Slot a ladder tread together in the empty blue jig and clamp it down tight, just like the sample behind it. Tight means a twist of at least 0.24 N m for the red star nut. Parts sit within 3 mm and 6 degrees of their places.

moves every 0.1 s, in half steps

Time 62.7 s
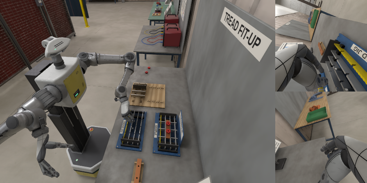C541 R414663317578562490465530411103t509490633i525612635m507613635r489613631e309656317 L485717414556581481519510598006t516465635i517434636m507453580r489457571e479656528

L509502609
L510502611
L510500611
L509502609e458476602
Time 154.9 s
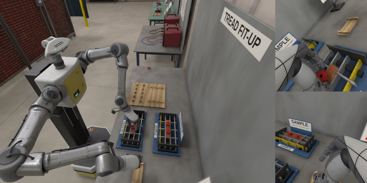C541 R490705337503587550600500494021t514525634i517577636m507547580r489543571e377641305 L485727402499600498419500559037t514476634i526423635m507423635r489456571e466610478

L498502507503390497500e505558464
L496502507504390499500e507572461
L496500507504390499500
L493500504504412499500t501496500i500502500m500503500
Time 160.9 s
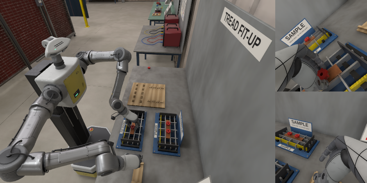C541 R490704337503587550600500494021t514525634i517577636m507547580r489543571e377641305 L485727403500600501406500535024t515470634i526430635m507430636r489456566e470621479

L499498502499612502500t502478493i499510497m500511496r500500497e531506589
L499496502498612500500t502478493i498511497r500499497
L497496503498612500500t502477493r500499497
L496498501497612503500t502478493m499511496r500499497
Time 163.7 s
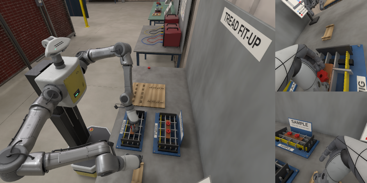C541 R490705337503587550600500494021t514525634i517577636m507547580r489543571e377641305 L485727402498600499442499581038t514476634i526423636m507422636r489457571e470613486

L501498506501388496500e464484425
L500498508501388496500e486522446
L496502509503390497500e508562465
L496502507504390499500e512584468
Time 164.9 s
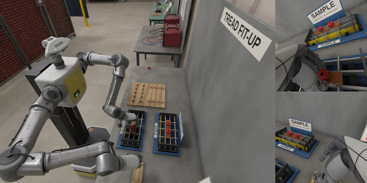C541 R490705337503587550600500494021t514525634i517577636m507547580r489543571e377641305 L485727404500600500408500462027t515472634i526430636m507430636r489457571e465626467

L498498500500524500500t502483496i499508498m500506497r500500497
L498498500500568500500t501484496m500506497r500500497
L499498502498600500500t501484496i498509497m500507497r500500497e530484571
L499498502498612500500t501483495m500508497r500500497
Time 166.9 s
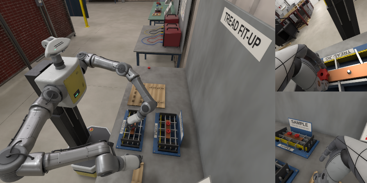C541 R490704337503587550600500494021t514525634i517577636m507547580r489543571e377640305 L485727403500600500598500522028t515473634i527430636m507429636r489453560e471646474

L499498504500496500500i500499500m500499500
L499498502500496500500t500501500
L499498502500472500500t499504500i500495500m500496500
L499500502500430500500i499493499m500493499r500502505
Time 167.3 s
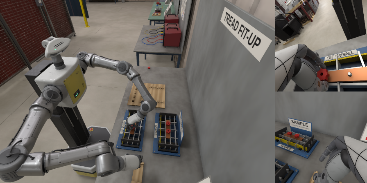C541 R490705337503586550600500494021t514525634i517577636m507547580r489543571e377640305 L485728403500600501593499537033t514475634i526426636m507426636r489453560e472645476

L497498505500400500500i499495500m500495500
L497494505498392500500t500499500r500501506
L497494503496390499500t500499500r500501506
L496496501496388499500r500501505
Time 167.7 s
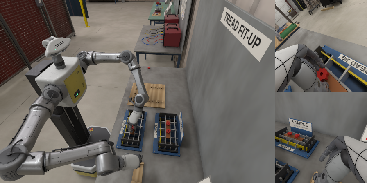C541 R490704337503587550600500494021t514525634i517577636m507547580r489543571e377640305 L485728403500600501538499592037t514476634i526423636m507422636r489456569e477634495

L496496501498390499500r500501503
L496496501498390500500
L496496501498390499500r500500501
L498496500500390498500r500500501
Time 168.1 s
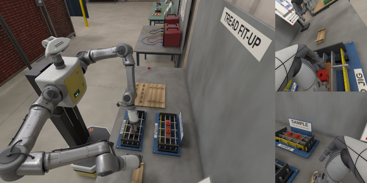C541 R490705337503587550600500494021t514525634i517577636m507547580r489543571e377640305 L485727403499600500459499591037t514476634i526423636m507422636r489456571e472617491

L500496502500390498500e448446402
L501498504499388496500e464482423
L500500506501390496500e486522446
L498502507503390497500e506558466
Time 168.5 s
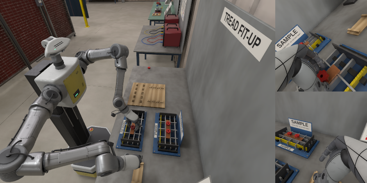C541 R490704337503587550600500494021t514525634i517577636m507547580r489543571e377640305 L486727402499600498409500542038t514476634i526423636m507422636r489456571e465612477

L496502507504390499500e504570460
L494500508504390501500
L490498502504412499500t501496500i500505500m500504500
L492498500504452499500t500499500i500506500m500506500
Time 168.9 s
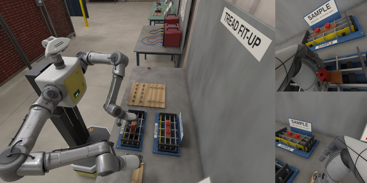C541 R490705337503587550600500494021t514525634i517577636m507547580r489543571e377640305 L485727403499600499407499465033t515474634i526426636m507425636r489456571e464623468

L497498503504484499500i500507500m500506500
Lt500502500i500507500m500506500
Li500502500m500506500
Lt500499500i500503499m500502499
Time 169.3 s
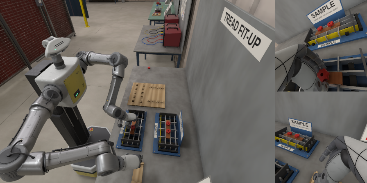C541 R490704337503587550600500494021t514525634i517577636m507547580r489543571e377640305 L485727404500600500408500462029t514475634i526430636m507430636r489456571e464623466

Lt501493499i499505498m499503498r500500499
Lt501486497i499509498m499506497r500500497
L496498501t502480495i498512497m499510496r500500497
L496498501500508498500t501481495i498513496m500510496r500500497
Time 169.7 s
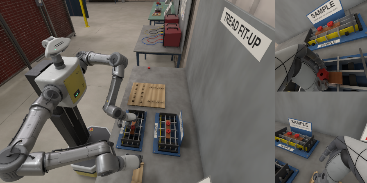C541 R490705337503587550600500494021t514525634i517577636m507547580r489543571e377640305 L485728403500600500408500462024t515471634i526431636m506431635r489456569e463624466

L496498501500546498500t501480495i498514496m500511496r500500497
L499498502500586500500t501481495r500500497e525480558
L499498502499606502500t501481495r500500497
L497498503499612502500t501480494r500499497e535492588
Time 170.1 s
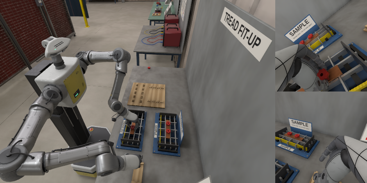C541 R490704337503587550600500494021t514525634i517577636m507547580r489543571e377640305 L485728403500600501403500524023t515471634i527432636m507432635r489456565e468620476

L497498503498612500500t501480494r500499497
L497498503498612500500t501480494r500499497e530510585
L497498503499614502500t501480494
L497498503499614502500t501479494r500499498
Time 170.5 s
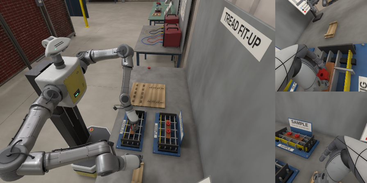C541 R490704337503587550600500494021t514525634i517577636m507547580r489543571e377640305 L485728403501600501453499588023t515471634i527433636m507432635r489455561e474620493

L497498503499612502500t501480494
L497498503499612502500t501480494r500499499
L497498505499612502500t501480494e499526471
L497498505499610502500t501479494
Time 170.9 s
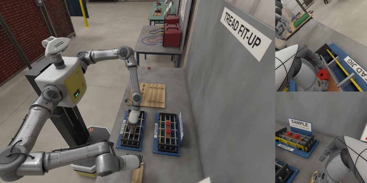C541 R490705337503587550600500494021t514525634i517577636m507547580r489543571e377640305 L485728403501600500534500594023t515472634i527433636m507432635r489454560e475623493

L499498504500610502500t501479494i497512496
L499496502500612502500t501479494e491582426
L499496502500614500500t501479494e488612431
L499498504502604500500t501484496i498509497m500507497e478614421
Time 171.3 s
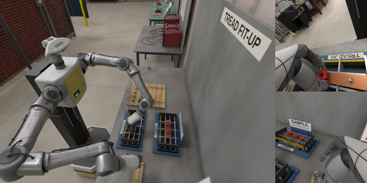C541 R490705337503587550600500494021t514525634i517577636m507547580r489543571e377640305 L485728403501600498592500538023t515471634i526432636m507432635r489454560e473638480

L501498504502562501500t500495499i499503499m500502499
L499498502502520501500t500501500i500501500m500501500
L499498504502500500500t500501500i500501500m500500499
L499498504502496500500t500501500i500500499
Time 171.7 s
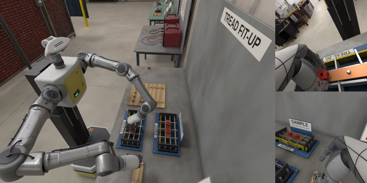C541 R490704337503587550600500494021t514525634i517577636m507547580r489543571e377640305 L485728403500600500598500522027t515473634i527431637m507430636r489454560e470646474

L499498504500496500500t500501500m500500499
L499498502500488498500t499503500i500498500m500498500
L499498502500452498500t499506500i499492500m500492500r500501503
L499498502500412500500t499504500i499490499m500492500r500501506
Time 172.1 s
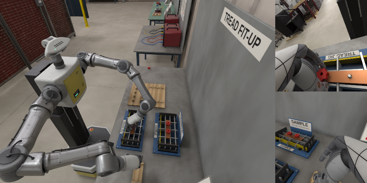C541 R490705337503586550600500494021t514525634i517577636m507547580r489543571e377640305 L485728403501600501589499545037t514477634i526425636m507424635r489454562e472643478

L499496504498394500500t500501500i499494499m500496500r500501506
L497494505496390501500t500498500i500499500r500501506
L496494501496388501500r500501505
L496496501498388499500i500502500r500501504
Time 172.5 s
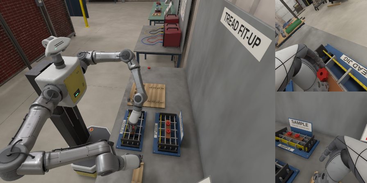C541 R490704337503587550600500494021t514525634i517577636m507547580r489543571e377640305 L485728404500600501538499592039t514476634i526422635m507422635r489456569e477632495

L496496501498390499500i500501500
L496496499498390499500
L498496500498388499500
L499496502500390498500e452440409
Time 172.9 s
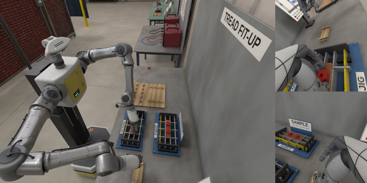C541 R490705337503587550600500494021t514525634i517577636m507547580r489543571e377640305 L485727403499600499449500586038t514476634i526423635m507422635r489456571e472615489

L501498504500390498500e458468416
L501500504501390498500e478508438
L497500505503390497500e500548459
L496502507503390497500e510576465
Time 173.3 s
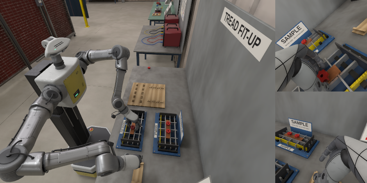C541 R490704337503587550600500494021t514525634i517577636m507547580r489543571e377640305 L485727403499600498403500522038t514476634i526423635m507422635r489456571e467615478

L496502507504390499500
L495500503504396499500t500498500i500502500m500502500
L490500501504432499500t501495500i500505500m500505500
L492500502504470499500i500505500m500505500
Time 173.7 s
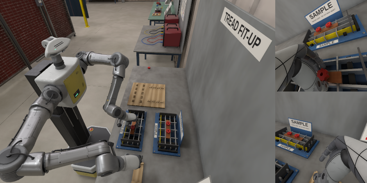C541 R490705337503587550600500494021t514525634i517577636m507547580r489543571e377640305 L485728403499600499407499463031t515473634i526426635m507426635r489456571e465625468

Lt501496500i500505500m500505500
Lt501496500i500505500m500505500
Lt500501500i500501500m500505500
Lt500498500i500502500m500501500
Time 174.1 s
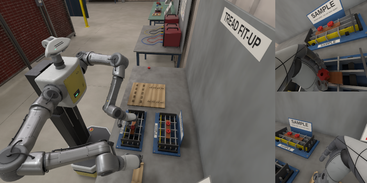C541 R490704337503587550600500494021t514525634i517577636m507547580r489543571e377640305 L485728404500600500408500462027t515473634i526429636m507430636r489456571e464625467

L496498501500508500500t501489497i499506498m500503498r500500499
L498498500500546500500t502477494i498511497m500509496r500500497
L500498502498586499500t503468488i497517494m499515493
L499496504498606500500t503467487i497517494m499516493r500500497e532482578
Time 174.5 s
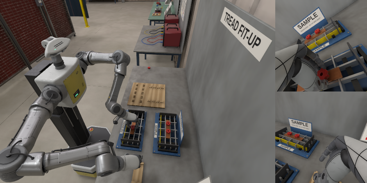C541 R490704337503587550600500494021t514525634i517577636m507547580r489543571e377640305 L485728403500600500400500503023t515470634i526431635m506431635r489456568e467623473

L499496504498612500500t504466487i498517494r500500497
L499496502498614500500t503467487r500500497e531500591
L499496502498614500500t503467487r500500497
L499496502498612500500t503467487r500499497e517504568
